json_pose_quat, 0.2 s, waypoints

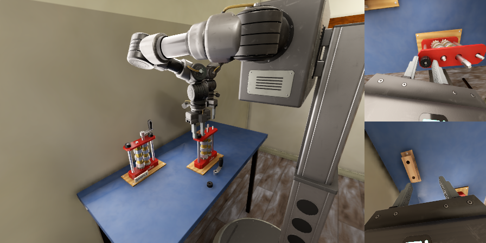R 491 -221 161, 0 1 -100, -100 1 0, 68. L 342 108 195, 0 0 -100, -33 -95 0, 36. Base. Camera -82 706 553, 61 -70 -37, -76 -64 -5
{"right": {"position": [0.491, -0.221, 0.161], "rotation": [0.002, -0.703, 0.712, 0.004], "gripper": 0.068}, "left": {"position": [0.342, 0.108, 0.195], "rotation": [0.002, 0.986, -0.166, -0.001], "gripper": 0.036}, "base": [0.000, 0.000, 0.000]}

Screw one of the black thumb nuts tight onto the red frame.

{"left": {"rotation": [-0.002, 0.994, 0.113, 0.000]}}
